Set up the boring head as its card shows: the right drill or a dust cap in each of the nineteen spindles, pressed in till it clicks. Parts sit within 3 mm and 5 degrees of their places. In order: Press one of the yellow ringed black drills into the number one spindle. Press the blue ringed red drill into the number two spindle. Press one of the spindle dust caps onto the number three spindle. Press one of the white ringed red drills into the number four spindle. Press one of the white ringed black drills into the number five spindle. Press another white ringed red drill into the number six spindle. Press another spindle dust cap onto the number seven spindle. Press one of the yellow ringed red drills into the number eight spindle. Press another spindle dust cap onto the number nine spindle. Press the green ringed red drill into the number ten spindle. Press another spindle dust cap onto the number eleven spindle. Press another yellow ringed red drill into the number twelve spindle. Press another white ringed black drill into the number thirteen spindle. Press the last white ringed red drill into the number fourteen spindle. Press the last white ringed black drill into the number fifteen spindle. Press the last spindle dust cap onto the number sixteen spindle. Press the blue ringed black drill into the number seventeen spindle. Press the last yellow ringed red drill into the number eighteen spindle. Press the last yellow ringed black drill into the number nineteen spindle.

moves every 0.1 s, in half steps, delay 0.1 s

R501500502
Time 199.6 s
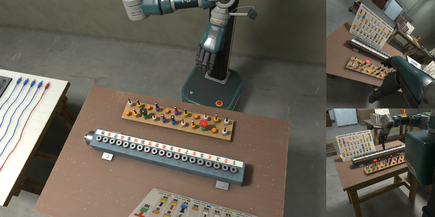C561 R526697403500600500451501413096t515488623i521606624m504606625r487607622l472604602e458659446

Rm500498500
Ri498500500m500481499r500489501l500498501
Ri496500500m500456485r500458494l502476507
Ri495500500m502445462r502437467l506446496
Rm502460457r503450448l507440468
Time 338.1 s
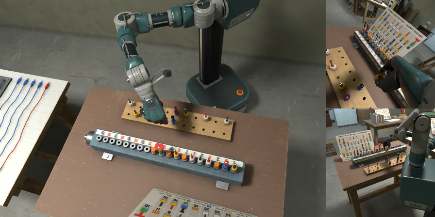C561 R471736362518598504524500403006t515532624i516560625m506545562r490542556l478542551e437699463

R424492434
R442496418
R459502411
R475510423
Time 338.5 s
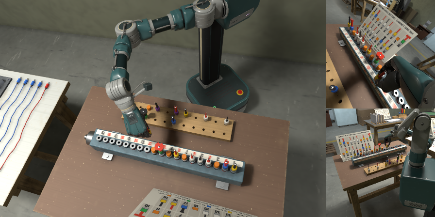C561 R455734346518598504524500403006t515532624i516560625m506545562r489542556l478542551e439700451

R485514444
R495508473
R499502493
hold
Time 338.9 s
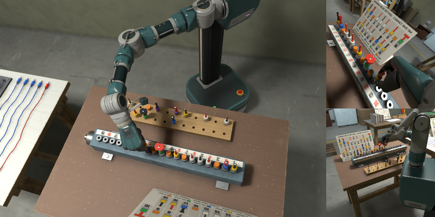C561 R452737336517598504524500403006t515532624i516560625m506545562r489542556l478542551e443701438

hold
Rt505527489r500501500
R504502502
R504506502
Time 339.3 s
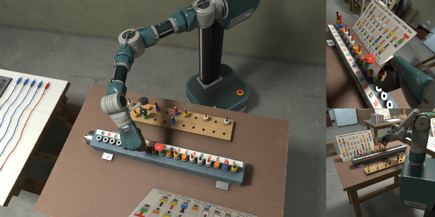C561 R452737336517598504524499403006t515532624i516560625m506545562r490543556l478542551e443701438

R504508502
R501508502
R501508502
R503508503
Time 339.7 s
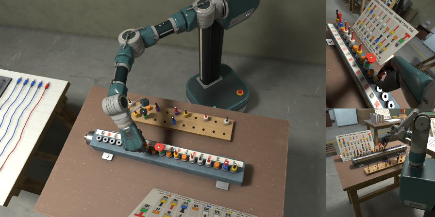C561 R452739335517598504524500403006t516532624i516560625m506545562r490543556l478542551e443701438

R503510503
R501510504500500500500
R501510504
R503508503
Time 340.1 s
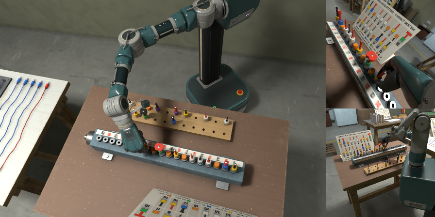C561 R452742335517598504524500403006t516532624i516560625m506545562r490543556l478542551e443701438

R501508502
R501514502
R501518502
R501522502
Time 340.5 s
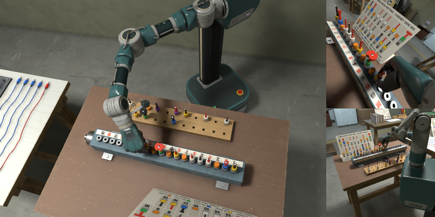C561 R452743335518598503523499403005t516532624i516560625m506545562r490543556l478542551e443701438

R501526502
R502500499500500500500t502527489
R503500500501500502500
hold
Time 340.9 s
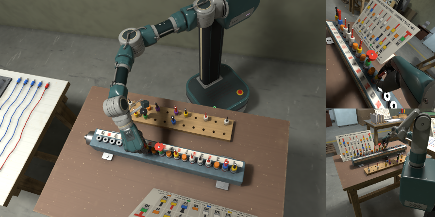C561 R452743335518598503523498403006t516531624i516559625m506545562r490543556l478542551e443701439

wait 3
R503500503
R503496503503498500500
R503490503
hold
